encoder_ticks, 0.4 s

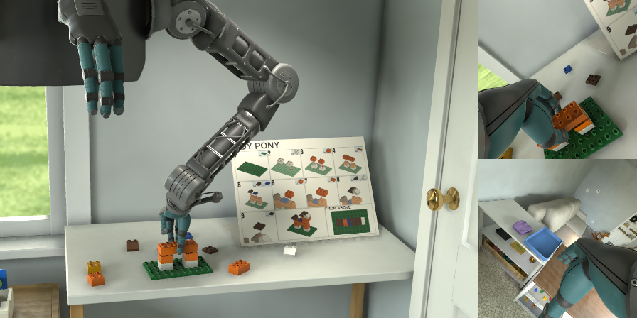R joints 95 28 -78 89 -118 85 -121, 632 -72 1354, 0 0 -100, 100 0 0, 96, tips 15 -12 123, 21 106 124, 4 106 125, -13 107 122. L joints -22 59 -59 119 42 -77 -128, -25 272 843, -1 -1 -100, 100 -9 -1, 25, tips 15 -24 124, 23 -64 124, 6 -63 123, -10 -43 56. Torso joints 637. Base. Camera 1579 -300 1535, -88 40 -26, 41 91 3
3126,2364,1160,3056,704,3020,671,96,15,-12,123,21,106,124,4,106,125,-13,107,122,1799,2724,1382,3406,2526,1170,588,25,15,-24,124,23,-64,124,6,-63,123,-10,-43,56,637,0,0,2048

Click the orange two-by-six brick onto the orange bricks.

3127,2363,1161,3055,705,3021,669,96,15,-12,123,21,106,124,4,106,125,-13,107,122,1798,2728,1381,3413,2522,1168,594,10,19,-60,110,21,-48,119,5,-47,117,-10,-43,56,635,0,0,2048
